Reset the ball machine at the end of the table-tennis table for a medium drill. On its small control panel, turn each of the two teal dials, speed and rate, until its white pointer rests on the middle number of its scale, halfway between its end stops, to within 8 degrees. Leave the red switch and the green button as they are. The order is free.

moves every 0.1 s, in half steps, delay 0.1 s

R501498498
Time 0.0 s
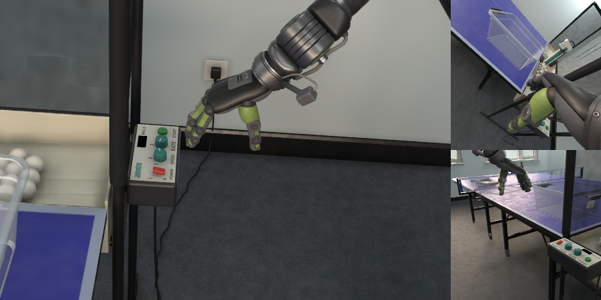C536 R512675496500600500400500499084t516498613i525600610m507602614r489602610l471598591e594605546

Ri499500500m500499500
Ri497500500m499483499r499492502l500498501
Ri495500500m499459487r498467499l501481506
Ri494500499m500452466r499447479l502457498
Ri495500499m500468462r500455457l503450477
Rm501487470r501478456l503467463
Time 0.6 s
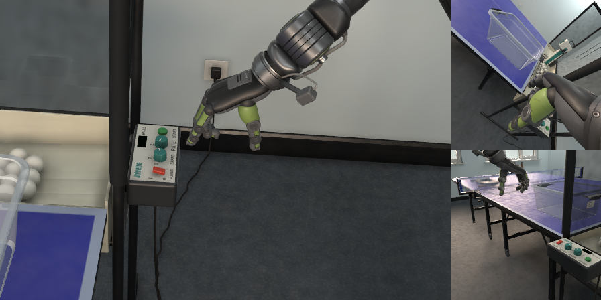C536 R512675496500600500400500499064t516498613i519600609m505556593r487557601l472566595e594605546

Rm501497489l501488469
Rm500499495
Rm500500497r500500497
R498504510502498501500t500506500i499495502
R490510528504498500500t500512500i499490503r500500499
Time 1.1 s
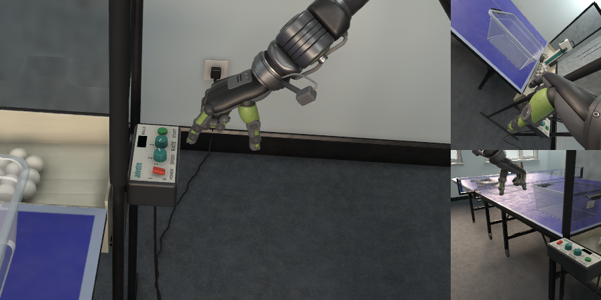C536 R512675496500600500400500499061t516498613i517600609m506550571r488546564l474544559e594605546

R476520555508494501500t500512500
R463528580513492501500t500511500i500491502
R456540601514490502500t500511500i500491502
R452546610516488503500t500510500i500491501
R451552612518488504500t500509500i500490501
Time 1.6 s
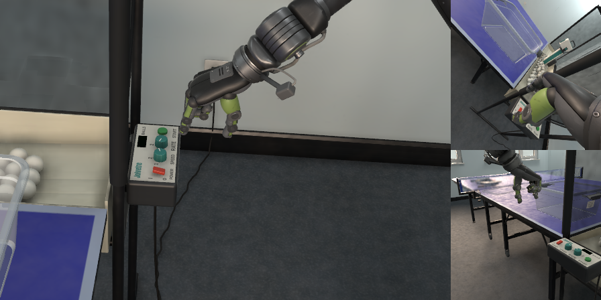C536 R504682513499600508400500493037t516515614i517586612m506550571r488546564l474544559e592610552

R451556612519488502500t500507500i500495501
R452560610519490502500t500499499i500496500l500500499
R453564608516490503500t501509498i502486499m500500498r500500498l501500498
R456566601514492504500t500502500i500499500m500499500r501500500l501500500
R460566592510492502500t501511498i501494500m500500499r500500499l500500499
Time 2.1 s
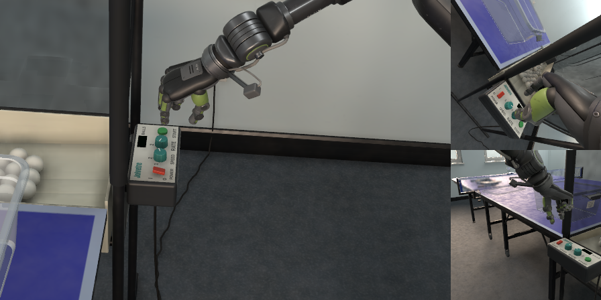C536 R492697541497597522401500483021t517524613i518571613m506550570r488546563l474544557e587621559

R468556573t499498501i499506501m500500501r500500501l500500501
R477544553
R487526529i499505500
R494514513t500498500
hold
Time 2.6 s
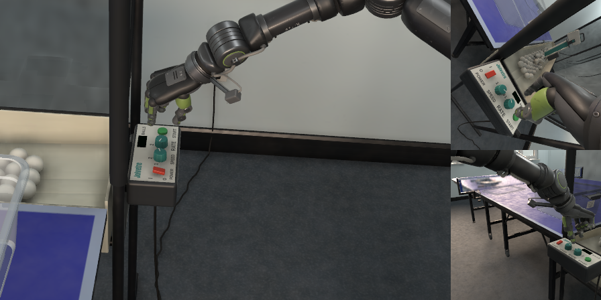C536 R485709556496597525402501481023t516524613i517575613m506550571r488546564l474544558e583633561

hold
R501498498
R501498498
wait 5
R503496497
R504494495
hold
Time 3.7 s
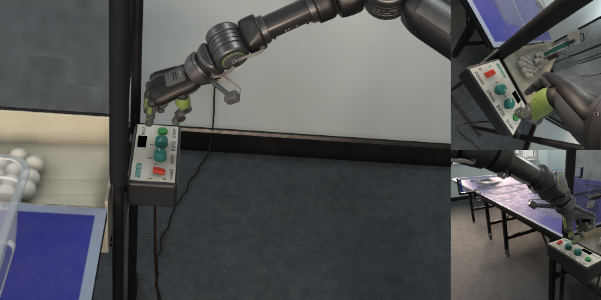C536 R485709556495597525402500481024t516524613i517577613m506550571r488546564l474544558e582633561

hold
hold
R500522500
R499544502
R501554503
R502542501t500503500i500497500
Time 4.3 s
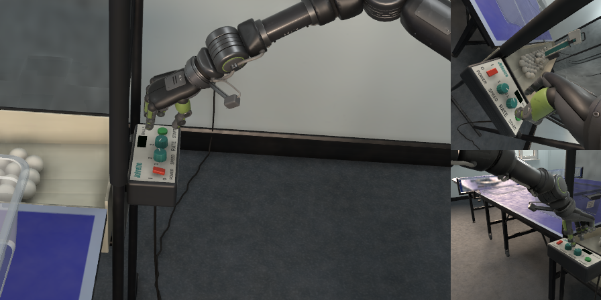C536 R485713557495597525402500481024t516524613i517577613m506550571r488546564l474544558e581635561

R503528499t500505500i501495500
R503518499e491504490
Rt500504500i501495500e495498491
R501500498t500504500i500496500
Ri500496500
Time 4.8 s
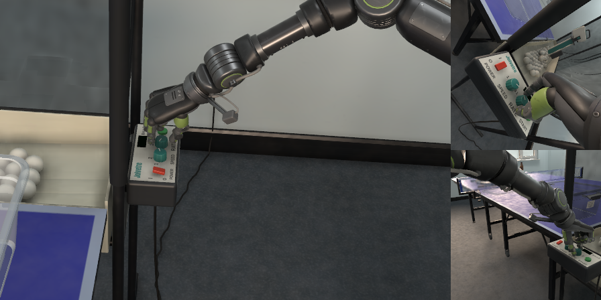C536 R485720557495597525402500481016t516528613i518572613m506550571r488546564l474544558e579638559

Rt500504500i500496499
Rt500504500i501495499
Rt500503499
Rt501512496i501490498m500500498r500500498l500500498
Rt503521492i503482496m500500497
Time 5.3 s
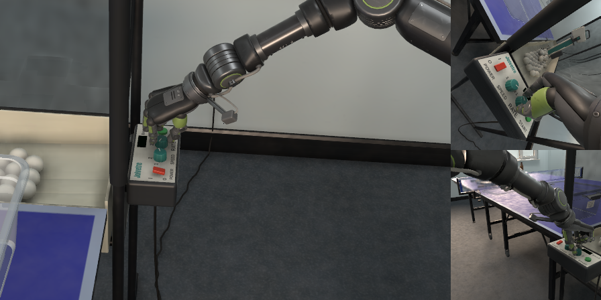C536 R485720557495597525402500481010t516532613i519566613m506550569r488546562l474544557e579638559

Rt503523491i503480495r500500498l501500498
R503498499499508502500t503525490i503478493m500500497r500500498l501500498
R502498501496518500500i503478493r500500498
R503498499489536500500i499479493m500500497r500500498l500500498
R498498504485558500500i492491496r500500498l500500498
R497496507479574502500
R500496511478582506500t507521492i494489496m500500498r500500498l500500498
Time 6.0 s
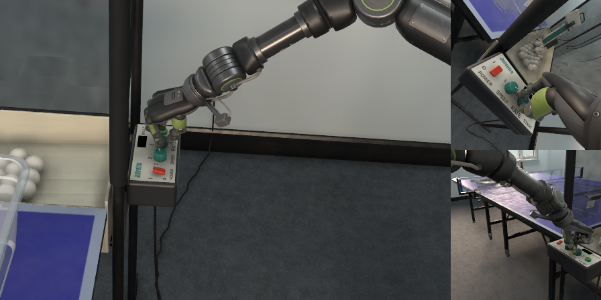C536 R485721556500598519400500503003t511535612i528556611m506550565r488546559l475544554e577636555

R502496516479584508500i498484494m500500498r500500498
R505496518482584512500
R508496517484582512500m500500498r500500498l500501499
R512498516485580515500
R511498514489570515500t503519493i500481493r500501499
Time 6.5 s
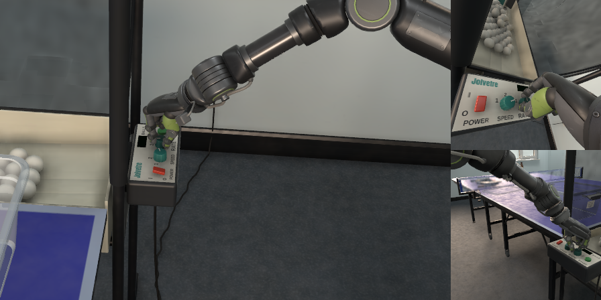C536 R484721555499600500424500565004t514536612i522563613m506550563r488546557l475544552e573635546

R514498513493552510500
R515498511498532505500
Rt505519492r500501499l500501499
hold
hold
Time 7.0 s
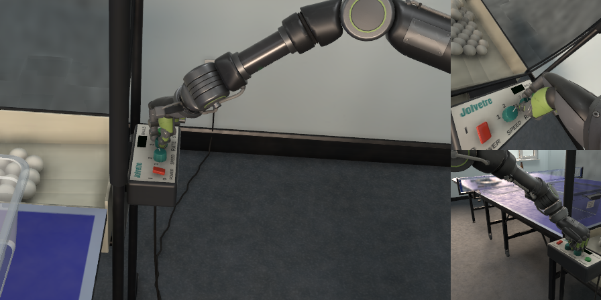C536 R484721556490599495452500588004t515537612i520564613m506550562r488547556l475545551e571637542

hold
R516498509
hold
hold
R519496513501494498500
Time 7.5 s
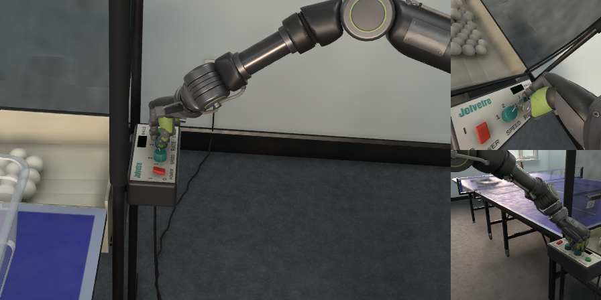C536 R484721556490599495453500588005t518537612i520564613m506550562r488548555l474546551e571637542

R523496517502486496500
R523496517503470497500
R521496516503456497500
R520496513503458499500
R520496515501470498500
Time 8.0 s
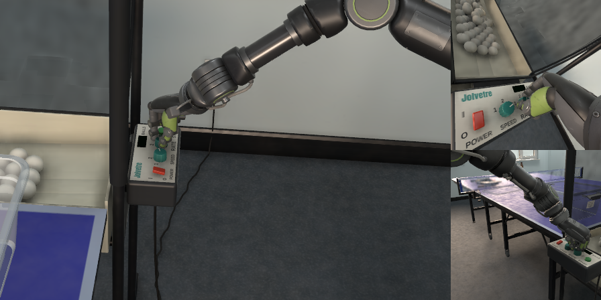C536 R484720556492599493433500575005t521537612i520566613m506550562r488548555l474546551e574634546

R518496514503486499500
hold
hold
R513496515501502498500
R511494514t498514494i501483495
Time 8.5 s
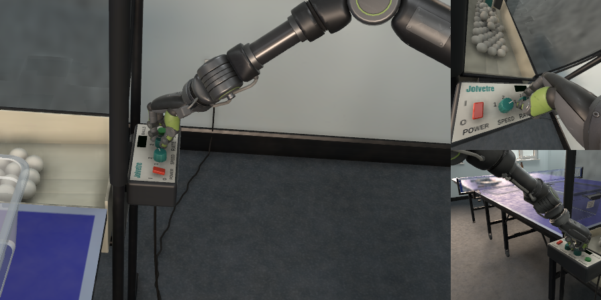C536 R485720556493599492426500567005t521538612i520566613m506550562r488548555l474546551e575633549

R511494514t499505498i500494499
R511492514t500499500i500501500
Rt500499500i500501500
R509492510t499499500i500501500
R505492504t499500499i500502500
